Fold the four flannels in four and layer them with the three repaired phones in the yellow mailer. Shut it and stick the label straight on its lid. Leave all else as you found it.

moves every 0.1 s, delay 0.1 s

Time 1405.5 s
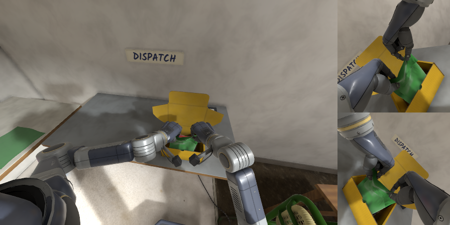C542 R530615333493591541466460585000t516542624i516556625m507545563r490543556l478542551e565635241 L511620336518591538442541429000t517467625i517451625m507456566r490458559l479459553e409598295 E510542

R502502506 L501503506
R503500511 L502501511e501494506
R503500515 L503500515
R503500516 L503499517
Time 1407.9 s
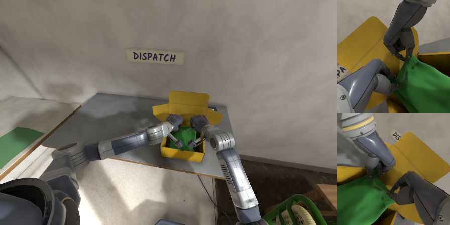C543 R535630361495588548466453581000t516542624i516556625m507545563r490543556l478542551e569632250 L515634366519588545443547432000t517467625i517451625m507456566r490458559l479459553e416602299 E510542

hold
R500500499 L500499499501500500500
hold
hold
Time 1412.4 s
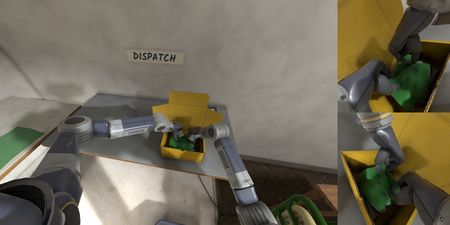C543 R534651352489599497463499593000t516542624i516557625m507545563r490543556l478542551e572627261 L515651359508600494437501423000t517467625i517451625m507456566r490458559l479459553e423582312 E510542

hold
R499500499500500500500
hold
hold
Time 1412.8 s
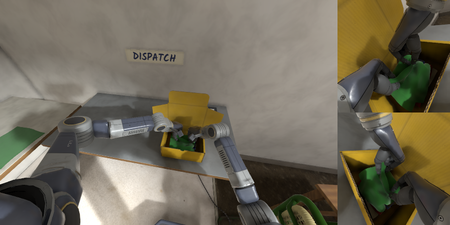C543 R534651352489599496463500593000t516542624i516557625m507545563r490543556l478542551e572627261 L515651359508600494437501423000t517467625i517451625m507456566r490458559l479459553e423582312 E510542

hold
R500496498499500500500 L500496499498500501500
R500493498498500500500 L500493498497500501500
R500491498497500501500 L500491497497500501500
R500490497496500501500 L500490496497500501500
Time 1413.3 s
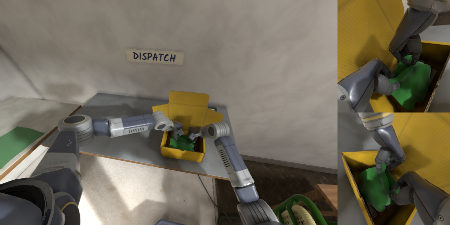C543 R534650352490599494463501593000t516542624i516557625m507545563r490543556l478542551e572627262 L514649359507599492437498422000t517467625i517451625m507456566r490458559l479459553e423581313 E510542

R500490496496500501500 L499491495496501500500
R500492495496500501500 L499492493496501500500
R499493494495500501500 L499494492495500501500e501493502
R499493493495500500500 L499495492494500501500
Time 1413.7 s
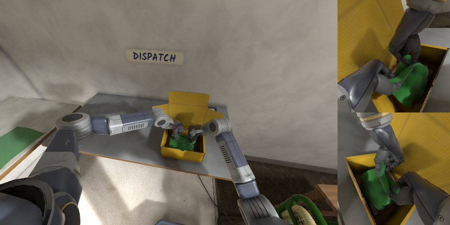C543 R533646350488598487463507593000t516542624i516556625m507545563r490543556l478542551e573624266 L514646356506599485436493423000t517467625i517451625m507456566r490458559l479459553e423578313 E510542

R499495492495500500500 L499496492495500501500
R499497493496500501500 L499497492496500501500
R500498495
hold
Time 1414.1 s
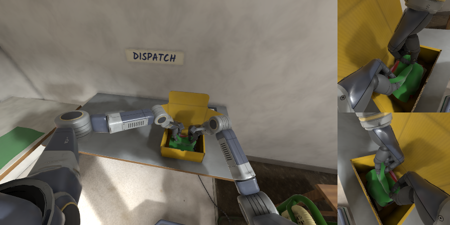C543 R533644347487597481463513592000t516542624i516556625m507545563r490543556l478542551e573624267 L514644353505598478437486424000t517467625i517451625m507456566r490458559l479459553e423577314 E510542

hold
hold
hold
R500497500 L500496499
R500494501 L500493500
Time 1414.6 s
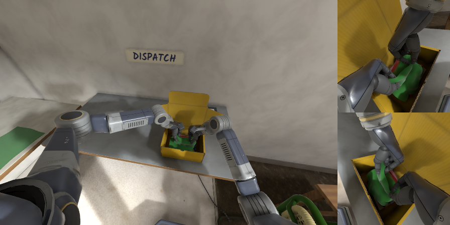C543 R533644347487597481463513592000t516542624i516557625m507545563r490543556l478542551e573624267 L514644353505598478437486424000t517467625i517451625m507456566r490458559l479459553e423577314 E510542

R500492501 L500491500
R500492501 L500491500
R500492500 L500491499
R500492498 L500491497
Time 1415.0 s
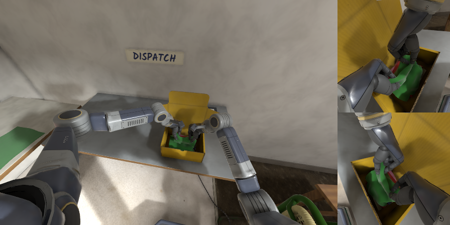C543 R533641348487597481463513592000t516542624i516556625m507545563r490543556l478542551e574623268 L514641353505598478436486424000t517467625i517451625m507456566r490458559l479459553e423575314 E510542

R500492497 L499492495
R500493496 L499494495
L499496496
R500499498
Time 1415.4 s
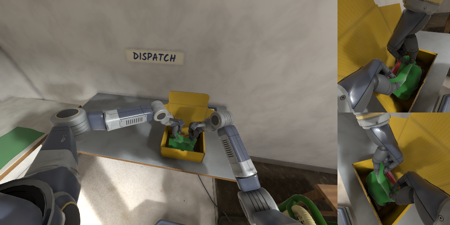C543 R533638347487597481463513592000t516542624i516557625m507545563r490543556l478542551e574622269 L513638352505598479436487424000t517467625i517451625m507456566r490458559l479459553e421574314 E510542

hold
hold
hold
hold
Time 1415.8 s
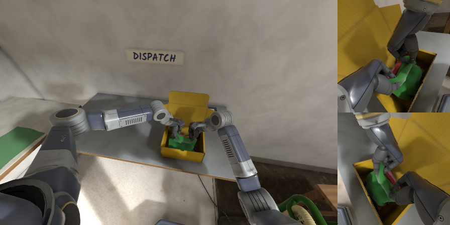C543 R533638347487597481463513592000t516542624i516557625m507545563r490543556l478542551e574622269 L513638352505598478437486424000t517467625i517451625m507456566r490458559l479459553e421574314 E510542

hold
R500500498 L500500498
R500501497
R499501496 L500501497
R499501496499500500500 L500502496
R499502495 L499503496499500500500
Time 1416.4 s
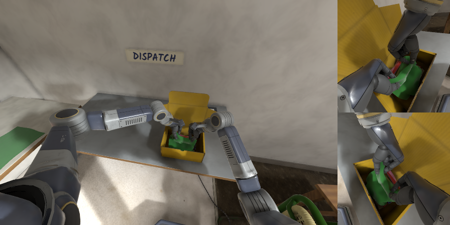C543 R533638346487597481463513592000t516542624i516557625m507545563r490543556l478542551e574623268 L513638351505598478437486424000t517467625i517451625m507456566r490458559l479459553e421574313 E510542

R499503495 L499503496
R500504495 L500504496
R500504495499500500500 L500504496e502499501
R500505495 L500504496499500500500
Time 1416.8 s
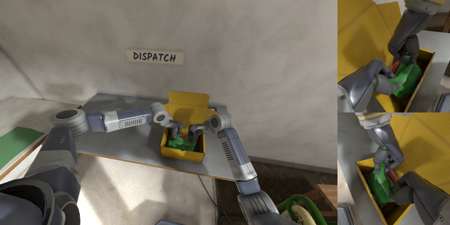C543 R532640344487597480463514592000t516542624i516557625m507545563r490543556l478542551e573624267 L513640350505597477437486424000t517467625i517451625m507456566r490458559l479459553e421575313 E510542

R500505496 L500504497
R500505497 L500506498
R500505497499500500500 L500506498499500501500
R500505497 L500506498
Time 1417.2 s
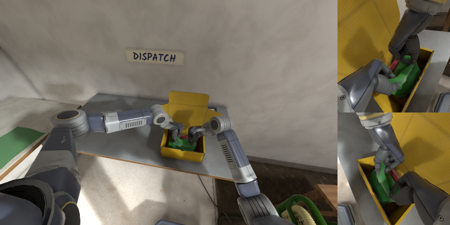C543 R532642343487597479463515592000t516542624i516557625m507545563r490543556l478542551e573625265 L513642349505597476437485424000t517467625i517451625m507456566r490458559l479459553e421576313 E510542

R500504498 L500506499
R500504500 L500505500
R500504501 L500504501
R500503502 L500504502
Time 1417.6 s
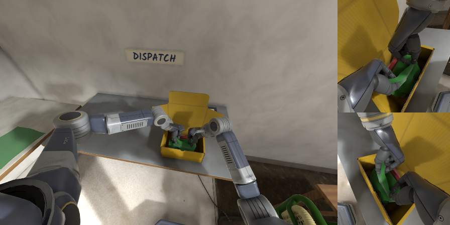C543 R532645343487597478463516592000t516542624i516557625m507545563r490543556l478542551e573625265 L513645349504597475437484424000t517467625i517451625m507456566r490458559l479459553e422577313 E510542

R501503503 L501503504501500500500
R502503505501500500500 L501503505
R501503505 L501503506501500499500
R501503504502500500500 L501503505502500499500
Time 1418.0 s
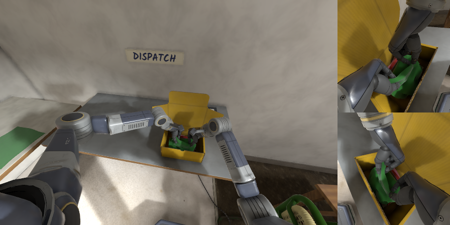C543 R533646344487597478463516592000t516542624i516557625m507545563r490543556l478542551e573625265 L513647351504597476437484424000t517467625i517451625m507456566r490458559l479459553e423578313 E510542

R501504504502500500500 L501503504
R501504503503500500500 L501504503503500500500
R501504503503500499500 L501504503504500499500
R501504503503500499500 L501504503503500499500
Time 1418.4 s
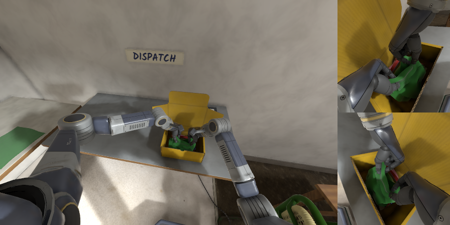C543 R533648347487597481463513592000t516542624i516557625m507545563r490543556l478542551e573625265 L514649354505598479437487424000t517467625i517451625m507456566r490458559l479459553e424580313 E510542

R500505502504500499500 L501504503503500500500
R500505502504500500500 L501504502504500500500
R500504501504500500500 L500503501504500499500e500501500
R501503500504500499500 L500503500504500499500e499500500
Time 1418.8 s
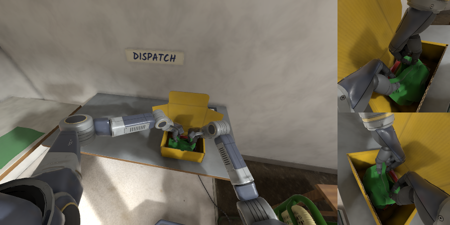C543 R533651349488598487463508593000t516542624i516556625m507545563r490543556l478542551e572627262 L514651356506599485437492423000t517467625i517451625m507456566r490458559l479459553e423581313 E510542

R501503500504500499500 L500502500504500499500
R500503500503500499500 L500502500503500499500
R500502500502500500500 L500502500502500500500
hold
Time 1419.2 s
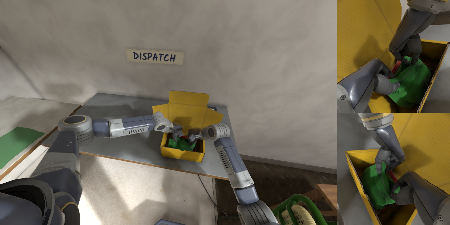C543 R533652349489599492463504593000t516542624i516557625m507545563r490543556l478542551e572627261 L514652357507599489436496423000t517467625i517451625m507456566r490458559l479459553e423581313 E510542

hold
hold
R500499499501500499500 L500499500501500500500t499487496i502510496m500500499r500500499
R500498500 L500498500502500500500t499485496i502511496r500500498l500500499
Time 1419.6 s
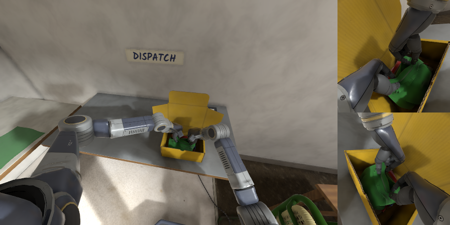C543 R533652350489599493463503593000t516542624i516557625m507545563r490543556l478542551e572628260 L514652357507599490436497423000t517467625i517451625m507456566r490458559l479459553e423581313 E510542

R500497501502500500500 L500497500502500499500t499484495i502512495m500499498r500499498
R501496501502500500500 L500496501502499499500t500483495i502513495l500499498
R501496501503501500500 L500495502503499499500t500487496i502510496r500499499
R501495502504501499500 L500495502504500500500t499490497i501508497
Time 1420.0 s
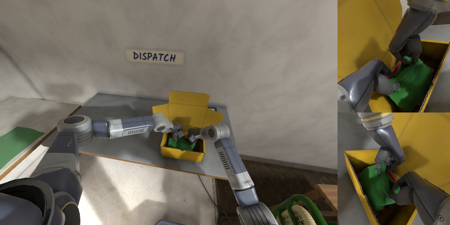C543 R534651350489599495463500593000t516542624i516557625m507545563r490543556l478542551e572628260 L514651357508599493437500422000t516466625i517450625m507455564r490457557l478458551e422581312 E510542

R500494502504500499500 L501494501504500499500m500501501r500501501l500501501
R500493502504500500500 L501493502504500499500m500501502
R501493503504500500500 L501493502504499499500r500501502l501501502
R501493503504501499500 L501493502504499499500
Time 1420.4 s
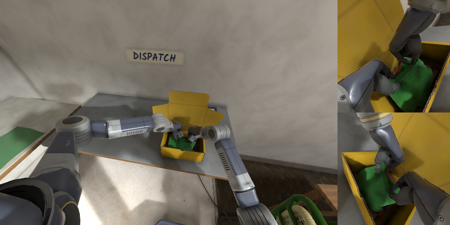C543 R534649352490599501464496593000t516542624i516557625m507545563r490543556l478542551e571628259 L514649359509600498437504422000t516467625i517451625m507456564r490458557l478459552e421581312 E510542

R501493503504501499500 L501494502504500499500
R500494502504500500500 L501494502504500499500
R501494502505500500500 L500494502505500499500
R501493503506500499500 L500494502506499499500e499501499
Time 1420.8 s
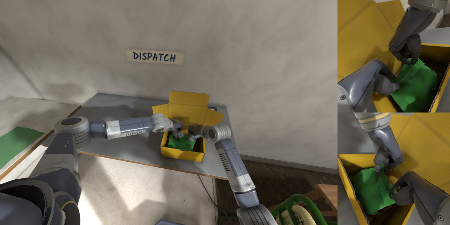C543 R534646354491599508464490593000t516542624i516557625m507545563r490543556l478542551e571629258 L515646361510599505438510422000t516467625i517451625m507456565r490458559l479459553e420582311 E510542

R501493503506500499500 L500494502506499499500
R501494502506501499500 L501494501506500499500
R501495502506501499500 L501495501506500498500m500500501
R500494503507500500500 L501495501506500498500
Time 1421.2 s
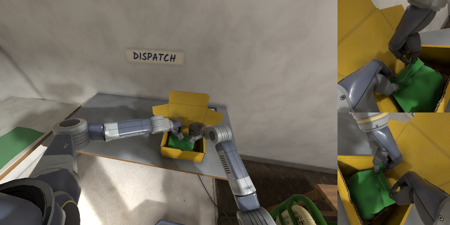C543 R534644356492598515465483592000t516542624i516557625m507545563r490543556l478542551e571629257 L515644362511598513439517423000t516467625i517451625m507456565r490458559l479459553e419583310 E510542

R501494503506500500500 L500495502506500499500
R501494502506500499500 L500495502506499499500
R501493503507501499500 L500495501506499499500
R501493503506501499500 L501494501507500498500
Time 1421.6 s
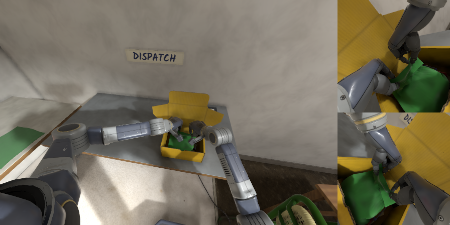C543 R535641358493596526465473590000t516542624i516557625m507545563r490543556l478542551e570631254 L515641364514596523440527425000t516467625i517451625m507456566r490458559l479459553e418588307 E510542

R501494502506500499500 L501494501507500498500
R500494502506500500500 L500495501506500499500
R500494502506500500500 L500495501505500499500
R501493502506500499500 L501494501505499498500
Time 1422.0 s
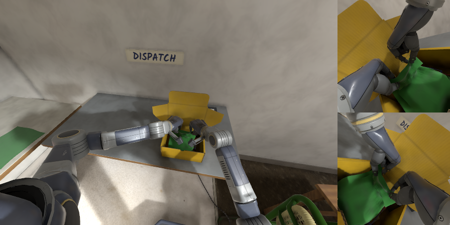C543 R535638360494594534465466588000t516542624i516557625m507545563r490543556l478542551e570631253 L515639365515594531440534427000t516467625i517451625m507456566r490458559l479459553e417592305 E510542

R501493502505501500500 L501494500505499498500
R500494501504501500500 L500495500505500499500
R500494501504500500500 L500495500504500499500
R500494501504500500500 L500495500504500499500e500502499
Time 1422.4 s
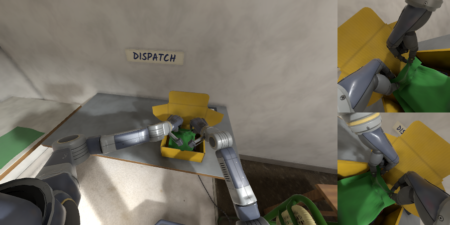C543 R535635361495591541466460585000t516542624i516557625m507545563r490543556l478542551e569632251 L516637366517590539442541430000t516467625i517451625m507456566r490458559l479459553e416596302 E510542

R501494501504501500500 L500496500503500499500
R501495500503500500500 L500497500503500499500
R500496500502500500500 L500497499
R500497500502500500500 L500497499501499500500
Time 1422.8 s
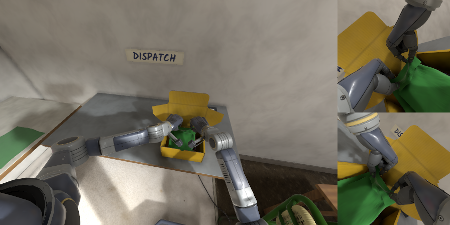C543 R536633362495589545466456583000t516542624i516557625m507545563r490543556l478542551e569632250 L516635367519589543442545432000t516467625i517451625m507456566r490458559l479459553e416597302 E510542

L500498500501499500500
hold
hold
hold
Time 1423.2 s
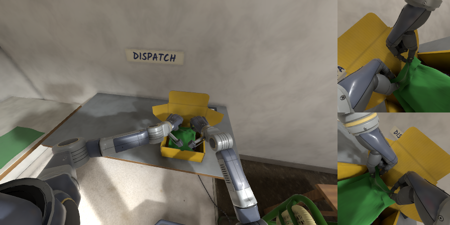C543 R536633362495588547466454582000t516542624i516557625m507545563r490543556l478542551e569632250 L516635367518588544443546432000t516467625i517451625m507456566r490458559l479459553e416598301 E510542

hold
R500500499 L500500499
R500501500 L500501499
R500502500 L501502500
R501501500 L501502500
R501502500499500500500 L500502500
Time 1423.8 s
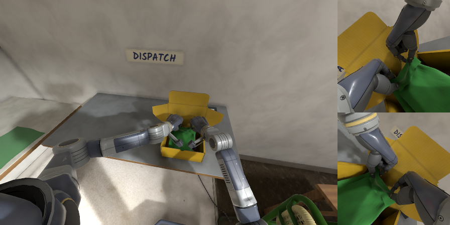C543 R536633363495588547466454582000t516542624i516557625m507545563r490543556l478542551e569632250 L516635367518588544443546432000t516467625i517451625m507456566r490458559l479459553e417598301 E510542

R501503501 L500503500499500500500
R500503501 L500503500
R500503501 L501503499
R500504500499500500500 L501504499
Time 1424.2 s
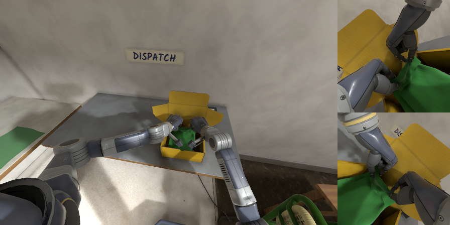C543 R536635364495589546466455583000t516542624i516557625m507545563r490543556l478542551e569632250 L516637368518588543443545431000t516467625i517451625m507456566r490458559l479459553e417599301 E510542

R500504499 L500504500499500500500
R500504499 L500504500
R500504500499500500500 L500503499499500501500
R500504500 L500503499
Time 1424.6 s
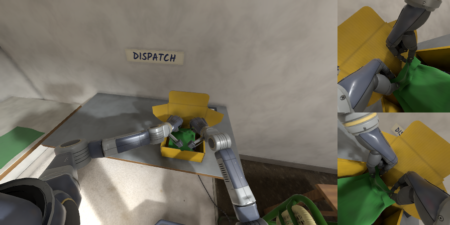C543 R536637364495589544466457583000t516542624i516557625m507545563r490543556l478542551e569632251 L516639368518589542443544431000t516467625i517451625m507456566r490458559l479459553e418599301 E510542

R501504499499500500500 L500503499499500500500
R500504498498500500500 L500503499498501500500
R500504498497500500500 L500503499497501501500
R500504498496500500500 L500502499496500502500
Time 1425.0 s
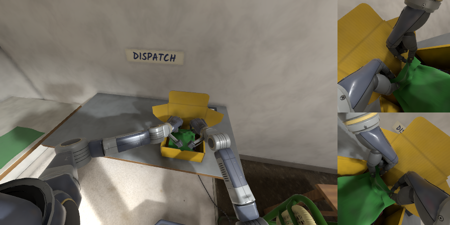C543 R536639364495591542466459585000t516542624i516557625m507545563r490543556l478542551e569632251 L516641368518591539442541430000t516467625i517451625m507456566r490458559l479459553e418598302 E510542

R500504498495500501500 L500502498495500502500
R500504497495500501500 L500502497495500501500
R500503496495500500500 L500502497495500501500
R499502495495499500500 L500502497495501502500
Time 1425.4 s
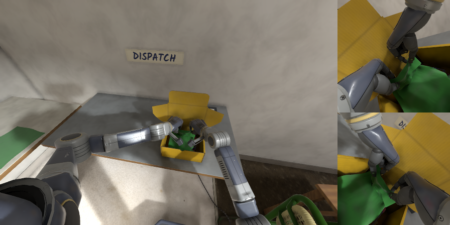C543 R536642362494594535466466588000t516542624i516557625m507545563r490543556l478542551e569631253 L516642367516594532441535427000t516467625i517451625m507456566r490458559l479459553e418594305 E510542

R499501495495499500500 L500501497495501502500
R500501496494500501500e506495508 L500500497495500501500e502484508
R500500496493500501500 L500500497494500501500
R500499496493500501500 L500500497493501502500
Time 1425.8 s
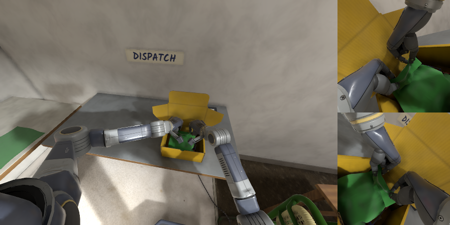C543 R535642361493596527466472590000t516542624i516557625m507545563r490543556l478542551e571630255 L516643366514596525440528425000t516467625i517451625m507456566r490458559l479459553e419589308 E510542

R499500495493499501500 L499500497493501502500
R499500495493499501500 L499499497493500501500
R499500495493500501500 L500499496493500501500
R499499495493500501500 L500500495493500502500
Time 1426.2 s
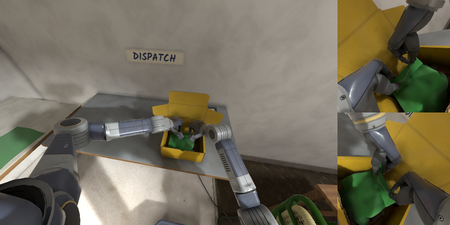C543 R535643358492598515465483592000t516542624i516557625m507545563r490543556l478542551e572628259 L516643364512598513439518423000t516467625i517451625m507456566r490458559l479459553e420581311 E510542

R500499494493499501500 L499500496493501502500
R500499494493499501500 L499499496493501502500
R499499495493500501500 L500499496493500502500
R499499495493500501500 L500499496493500501500
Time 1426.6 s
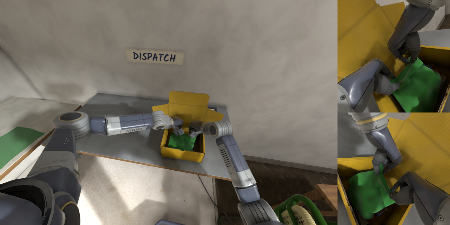C543 R535643356490599506465491593000t516542624i516557625m507545563r490543556l478542551e573626262 L515644362510599503438509422000t516467625i517451625m507456566r490458559l479459553e421577313 E510542

R499499495493499501500 L499499496493501501500e505492504
R499500495493499501500 L499499495494501501500e505492504
R499499495494500501500 L499499496494500501500
R500499495494500501500 L500500495494500501500
